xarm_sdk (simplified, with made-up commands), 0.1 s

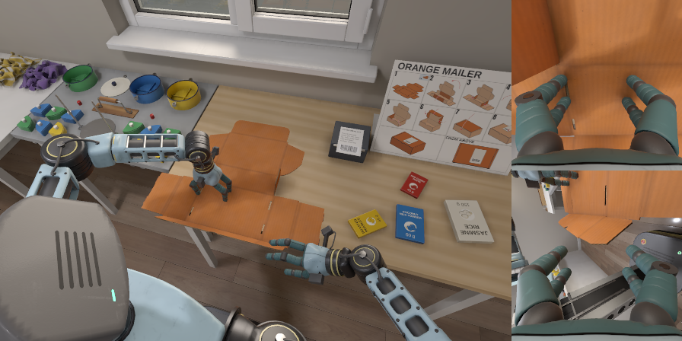R 306 -188 72, 0 87 -50, 0 -50 -87, 80, tips 19 -48 131, 19 48 131, -19 48 131, -19 -48 131. L 480 89 16, 0 0 -100, 0 -100 0, 80, tips 19 48 131, 19 -48 131, -19 -49 131, -19 48 131. Base. Camera 59 -249 821, 54 23 -81, 30 -95 -7
right.set_servo_cartesian([306.3, -187.7, 71.7, -119.9, -0.3, -0.1])
right.set_gripper_position(607)
right.move_thumb(18.6, -47.9, 131.2)
right.move_index(18.6, 48.1, 131.1)
right.move_middle(-18.6, 47.9, 131.0)
right.move_ring(-18.6, -47.9, 130.8)
left.set_servo_cartesian([480.2, 88.6, 16.4, 179.8, 0.0, -0.1])
left.set_gripper_position(612)
left.move_thumb(18.6, 48.3, 131.1)
left.move_index(18.6, -48.3, 131.0)
left.move_middle(-18.6, -48.5, 131.2)
left.move_ring(-18.6, 47.6, 131.2)
base.move(0.0, 0.0, 0.0)

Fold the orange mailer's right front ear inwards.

right.set_servo_cartesian([307.5, -186.7, 71.1, -120.0, -0.2, -0.2])
right.set_gripper_position(604)
right.move_thumb(18.6, -47.2, 130.7)
right.move_index(18.6, 47.8, 130.8)
right.move_middle(-18.6, 48.8, 131.3)
right.move_ring(-18.6, -47.9, 130.9)
left.set_servo_cartesian([479.4, 89.1, 9.1, 180.0, -0.1, -0.2])
left.set_gripper_position(607)
left.move_thumb(18.6, 47.5, 131.2)
left.move_index(18.6, -48.0, 131.5)
left.move_middle(-18.6, -46.4, 132.1)
left.move_ring(-18.6, 49.8, 132.0)
base.move(0.2, 0.0, 0.0)
